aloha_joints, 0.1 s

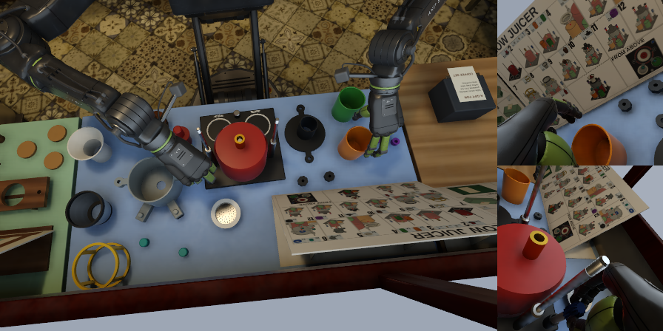R joints 87 43 -89 98 82 -51 10, 534 -100 898, 1 3 -100, 68 73 3, 13, tips 15 31 124, 24 60 126, 6 59 125, -10 43 56, -22 41 51. L joints 100 71 -108 116 56 -60 63, 488 320 880, 0 0 -100, -99 -12 0, 91, tips 15 6 124, 24 -99 126, 6 -100 125, -10 -40 66, -21 -39 59. Torso joints 352. Base. Camera 722 1 1513, -29 2 -96, 13 99 -2
[1.746, 1.233, -1.891, 2.025, 0.981, -1.051, 1.103, 0.94, 0.015, 0.006, 0.124, 0.024, -0.099, 0.126, 0.006, -0.100, 0.125, -0.010, -0.040, 0.066, -0.021, -0.039, 0.059, 1.510, 0.753, -1.548, 1.713, 1.423, -0.887, 0.177, 0.14, 0.015, 0.031, 0.124, 0.024, 0.060, 0.126, 0.006, 0.059, 0.125, -0.010, 0.043, 0.056, -0.022, 0.041, 0.051, 0.352, 0.000, 0.000, 0.000]

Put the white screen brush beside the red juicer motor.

[1.707, 1.227, -1.900, 2.015, 0.937, -1.024, 1.135, 0.85, 0.015, 0.001, 0.124, 0.024, -0.095, 0.126, 0.006, -0.096, 0.125, -0.010, -0.041, 0.066, -0.021, -0.039, 0.059, 1.509, 0.752, -1.547, 1.707, 1.433, -0.888, 0.161, 0.00, 0.015, 0.030, 0.124, 0.024, 0.061, 0.126, 0.006, 0.060, 0.125, -0.010, 0.043, 0.056, -0.021, 0.041, 0.052, 0.352, 0.000, 0.000, 0.000]
